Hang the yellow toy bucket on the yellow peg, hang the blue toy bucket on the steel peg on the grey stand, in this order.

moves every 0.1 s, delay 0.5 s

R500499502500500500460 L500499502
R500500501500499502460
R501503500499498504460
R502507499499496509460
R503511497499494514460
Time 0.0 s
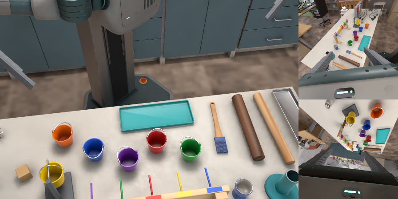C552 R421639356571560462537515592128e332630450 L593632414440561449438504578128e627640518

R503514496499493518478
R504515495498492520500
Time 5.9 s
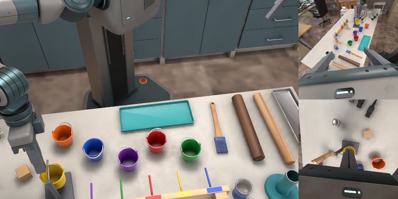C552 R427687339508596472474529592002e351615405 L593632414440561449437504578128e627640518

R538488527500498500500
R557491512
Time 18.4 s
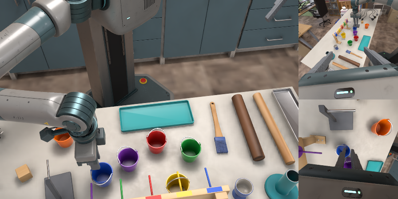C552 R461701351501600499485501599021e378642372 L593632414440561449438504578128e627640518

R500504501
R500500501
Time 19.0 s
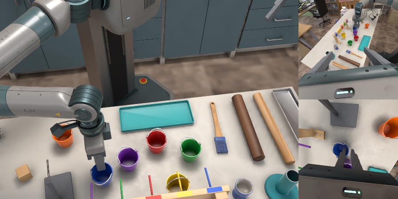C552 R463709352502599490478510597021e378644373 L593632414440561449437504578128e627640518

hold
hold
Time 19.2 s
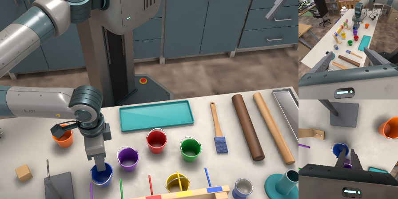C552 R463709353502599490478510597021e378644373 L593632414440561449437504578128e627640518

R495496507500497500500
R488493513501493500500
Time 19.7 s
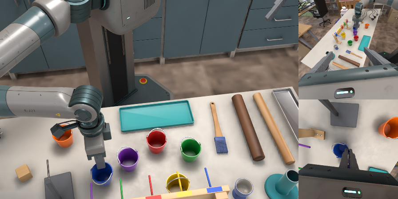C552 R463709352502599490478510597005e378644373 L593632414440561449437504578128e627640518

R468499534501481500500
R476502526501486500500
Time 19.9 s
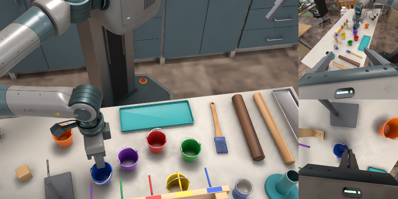C552 R461708355502600490473510596005e376643374 L593633414440561449437504578128e627640518

R485505518501491500516e485497514
R493505509
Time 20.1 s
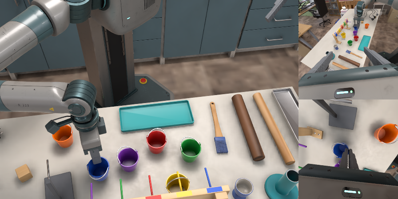C552 R457707359503599490465511593005e370641378 L593632414440561449438504578128e627640518

hold
R499500502
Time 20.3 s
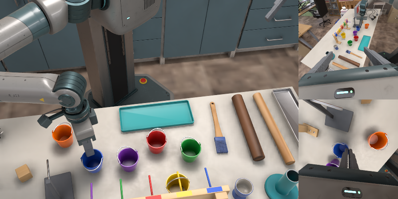C552 R451707365504599490454511588005e364638384 L593632414440561449438504578128e627640518

R499498502500500500500
R499490502
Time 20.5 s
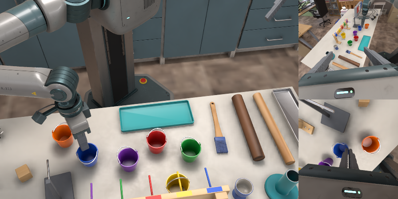C552 R448708368505599491448510585010e360637388 L593632414440561449437504578128e627640518

R499481502501500500526
R499472497505503502500
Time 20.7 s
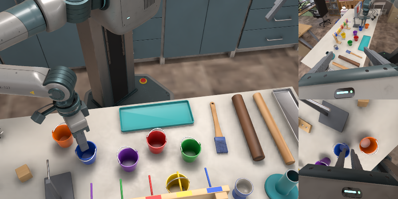C552 R447709369505599492447510584021e360637388 L593632414440561449437504578128e627640518

R500469491510507504500
R501475485514510506500
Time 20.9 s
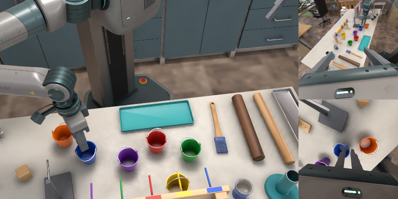C552 R447709369505600492447510584021e360637389 L593632414440561449438504578128e627640518

R501484482516512507500
R502490481517513507500
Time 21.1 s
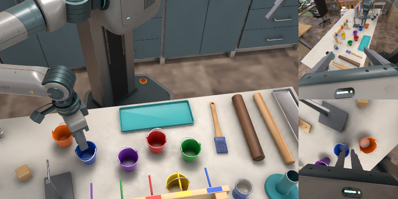C552 R447706369505600492447510584035e359637389 L593632414440561449438504578128e627640518

R502492480518513507500
R502492480517513507500
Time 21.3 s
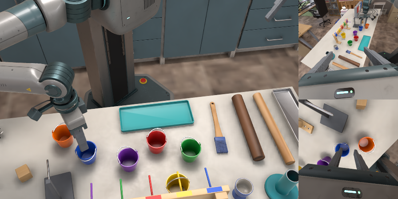C552 R446701368503600496450505586047e361637387 L593632414440561449437504578128e627640518

R502492480517512507500
R503493482516511507500
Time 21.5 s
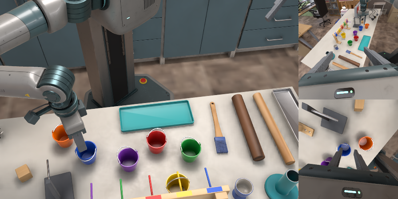C552 R447698364499600509458492590047e365638383 L593632414440561449437504578128e627640518

R503494484514510506500
R502499488510508505500
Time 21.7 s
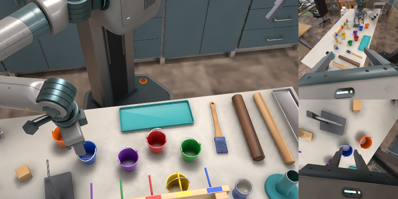C552 R447696360496598520466480592047e370640379 L593632414440561449437504578128e627640518

R501502493506505503500
R500503498
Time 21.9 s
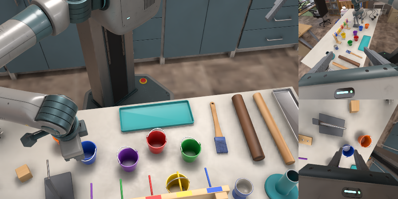C552 R447696357494596528472471592047e375641375 L593632414440561449437504578128e627640518

R500502500501501501500
hold
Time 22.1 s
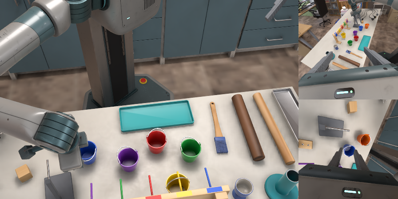C552 R448695354493592538479462590047e380643371 L593632414440561449437504578128e627640518

hold
R500499501
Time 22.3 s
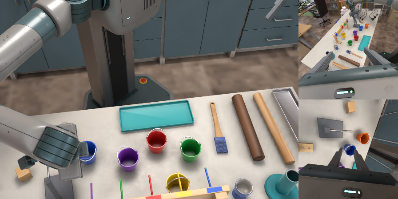C552 R448695352492590543484456588047e383643370 L593632414440561449437504578128e627640518

hold
hold
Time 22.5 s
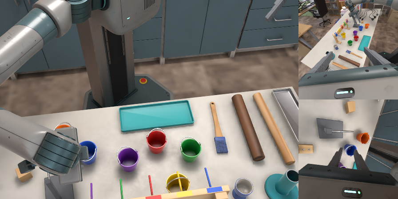C552 R448696352492590543484456588047e383644370 L593632414440561449437504578128e627640518

R500502502502500500486
R499506503504501500500
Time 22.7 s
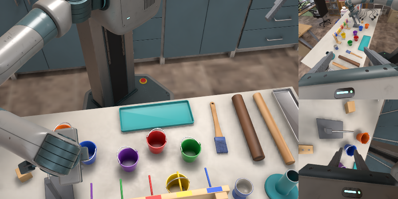C552 R448696352492590544484456588047e383644369 L593632414440561449437504578128e627640518

R499512505507501501500
R498516507509502501500
R498518511507501501500
R498518513505501500500
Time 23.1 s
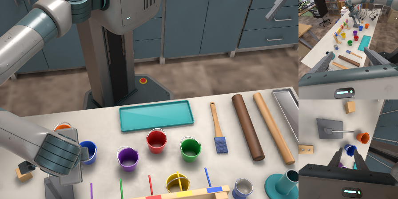C552 R448696352492589544484455588042e383644369 L593632414440561449437504578128e627640518

R498515515
R498512515
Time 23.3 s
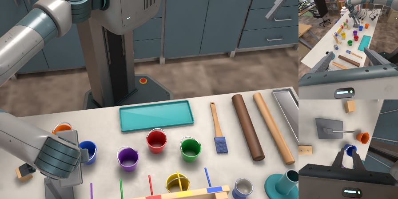C552 R448698352492588547485452586033e384645369 L593632414440561449437504578128e627640518

R499505512
R499497508
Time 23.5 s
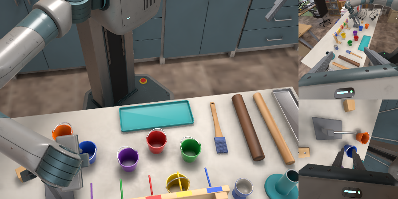C552 R448701353492585552486447584033e384646369 L593632414440561449437504578128e627640518

R499490506
R499484506499500500500
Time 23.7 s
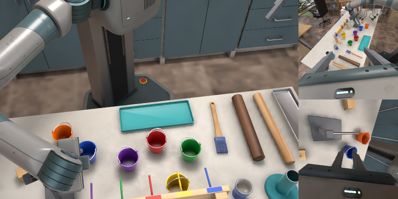C552 R447704356492584554487446583033e384646369 L593632414440561449437504578128e627640518

R499482508497500500500
R499482510494500499500
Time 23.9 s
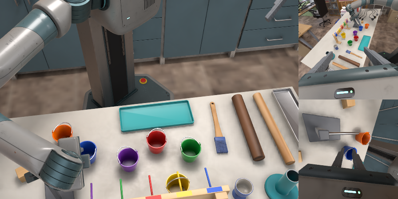C552 R447706358492584554487446583033e382646370 L593632414440561449437504578128e627640518

R498486512490500499500
R498490513488500498500
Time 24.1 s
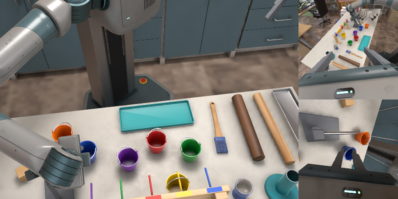C552 R447705359492584554487446583033e382646370 L593632414440561449437504578128e627640518

R498494511488500498500
R499497509489500498500
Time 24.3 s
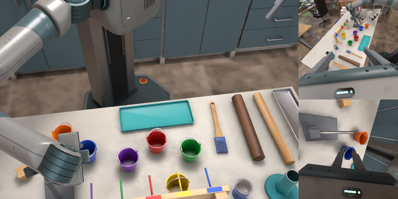C552 R447701360492585552486447584033e381645371 L593632414440561449437504578128e627640518

R500499506492500498500
R500499503496500499500
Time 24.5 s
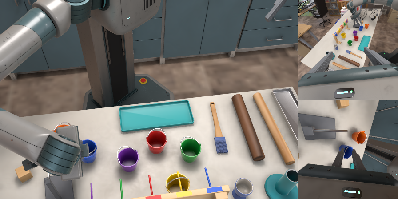C552 R447700361493587548486451586033e378644373 L593632414440561449438504578128e627640518

R500499502
R500499501500500500480
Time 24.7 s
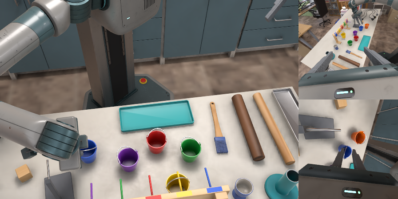C552 R446699363493591541486458590033e375642375 L593632414440561449438504578128e627640518

hold
hold
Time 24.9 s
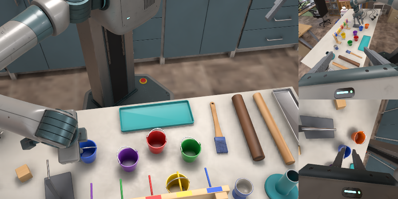C552 R446699364495593536485464592033e373641376 L593632414440561449437504578128e627640518

hold
R500499502499500500500
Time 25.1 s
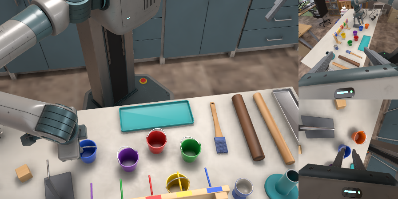C552 R446699365495594535485465592033e372641377 L593632414440561449437504578128e627640518

R500500501492500499500
R500500501484500498500
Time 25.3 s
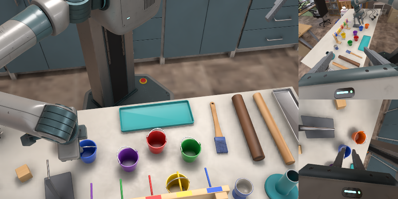C552 R446699364495593535485465592013e372641377 L593632414440561449437504578128e627640518

R499499501478500497500
R500499502476500496500
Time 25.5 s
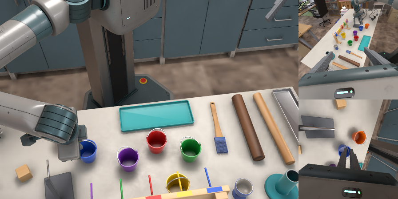C552 R446699365495593535485464592013e372641377 L593632414440561449437504578128e627640518

R500499501476500496500
R501499500477500496500
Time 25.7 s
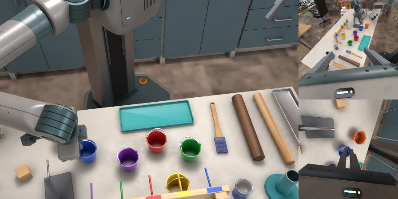C552 R446699364495595531485469594013e372641377 L593632414440561449437504578128e627640518

R501498500484500497500
hold
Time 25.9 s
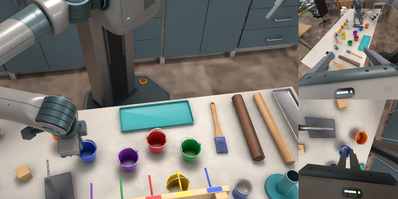C552 R446699365497598517484482597013e369640380 L593632414440561449438504578128e627640518

hold
R500499501499500499487
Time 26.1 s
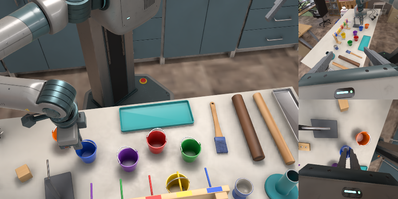C552 R446699365499600503484497599013e365638383 L593632414440561449437504578128e627640518

hold
R499499502500500500500
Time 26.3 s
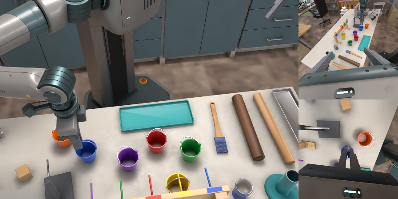C552 R446699364501600494484506599013e363637385 L593632414440561449437504578128e627640518

hold
R500499501
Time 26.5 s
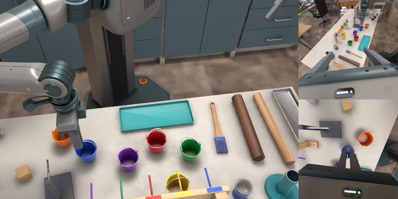C552 R446699364501600492484508598013e362637386 L593632414440561449437504578128e627640518

hold
hold
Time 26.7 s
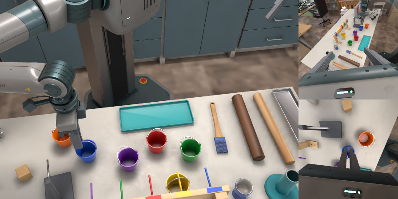C552 R446699364502600492484508598002e362637386 L593632414440561449437504578128e627640518

hold
hold
